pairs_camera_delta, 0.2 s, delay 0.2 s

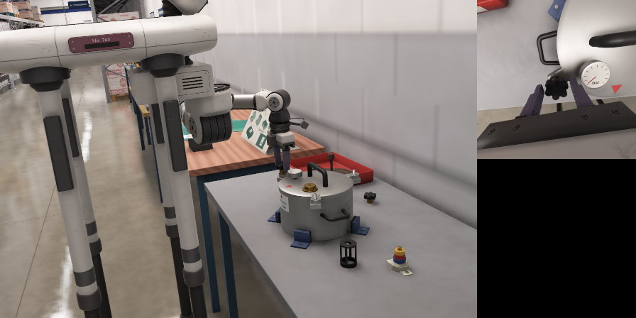R 149 23 1539, 9 95 29, 38 24 -89, 51. Base. Camera 660, -9 -95 -29

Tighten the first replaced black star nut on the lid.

position x=+0 y=+0 z=+0 rotation rx=-4.5 ry=-51.6 rz=-15.6 | base forward=+0 left=+0 turn_left=+0.0
